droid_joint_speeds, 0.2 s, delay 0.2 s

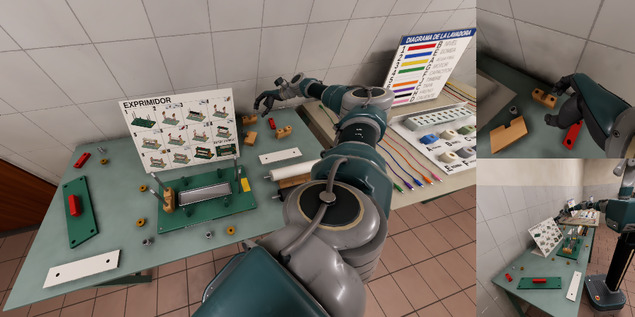R joints 63 81 -84 52 145 -45 -27, 515 -604 99, 17 48 -86, 95 -33 0, 52, tips 15 13 124, 24 80 125, 6 80 125, -10 40 66, -21 39 60. Torso joints 691. Base. Head -44 53. Camera 102 -61 603, 43 -41 -80, -69 -72 -1

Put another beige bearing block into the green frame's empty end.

[-0.01, -0.01, 0.00, -0.03, 0.03, -0.02, -0.03, 0.45, 0.000, 0.000, 0.000, 0.000, 0.000, 0.000, 0.000, 0.000, 0.000, 0.000, 0.000, 0.000, 0.000, 0.000, 0.000, 0.000, 0.012, 0.010, -0.03, 0.00, 0.00]
